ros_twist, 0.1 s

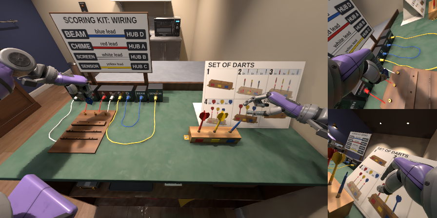R 624 -161 120, 19 66 -73, 51 57 64, 10, tips 15 29 124, 15 65 125, 7 44 74, -10 40 66. L 411 519 119, 7 -3 -100, -91 40 -8, 0, tips 15 -37 124, 17 -53 125, 7 -45 63, -10 -42 57. Base. Head 23 42. Camera 169 33 424, 68 29 -67, 39 -92 0

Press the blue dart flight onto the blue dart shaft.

right_twist: {linear: {x: 0.000, y: 0.000, z: 0.000}, angular: {x: 0.00, y: 0.00, z: 0.00}}
right_gripper: {position: 0.010}
right_thumb: {thumb_x: 0.000, thumb_y: 0.000, thumb_z: 0.000}
right_index: {index_x: 0.000, index_y: 0.000, index_z: 0.000}
right_middle: {middle_x: 0.000, middle_y: 0.000, middle_z: 0.000}
right_ring: {ring_x: 0.000, ring_y: 0.000, ring_z: 0.000}
left_twist: {linear: {x: 0.014, y: -0.078, z: 0.209}, angular: {x: 0.00, y: 0.00, z: 0.00}}
left_gripper: {position: 0.000}
left_thumb: {thumb_x: 0.000, thumb_y: 0.000, thumb_z: 0.000}
left_index: {index_x: 0.000, index_y: 0.000, index_z: 0.000}
left_middle: {middle_x: 0.000, middle_y: 0.000, middle_z: 0.000}
left_ring: {ring_x: 0.000, ring_y: 0.000, ring_z: 0.000}
cmd_vel: {linear: {x: 0.000, y: 0.000}, angular: {z: 0.00}}
head: {pan: 0.00, tilt: 0.00}
